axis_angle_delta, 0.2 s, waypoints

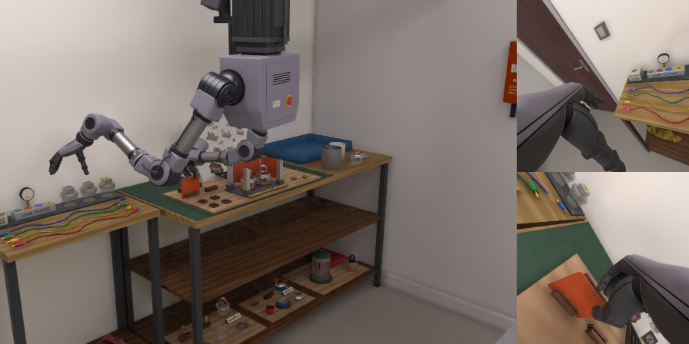R 602 -304 118, 4 -39 -92, 99 -11 9, 27, tips 15 26 124, 22 68 125, 5 68 125, -11 40 66, -27 38 60. L 578 428 327, 12 -3 -99, -83 -55 -9, 96, tips 15 12 123, 26 -105 124, 5 -106 125, -16 -106 122, -40 -102 103. Base. Camera -1090 1722 897, 52 -81 -28, -84 -54 0

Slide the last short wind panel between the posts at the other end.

right position: 0.1 -0.1 -0.8; rotation: 0.08 -1.00 0.03 0.1; gripper: 2.7; thumb: 0.0 0.0 0.0; index: 0.0 0.0 0.0; middle: 0.0 0.0 0.0; ring: 0.0 0.0 0.0; little: 0.0 0.0 -0.1
left thumb: 0.0 0.0 0.0
base: 0.0 0.0 0.0
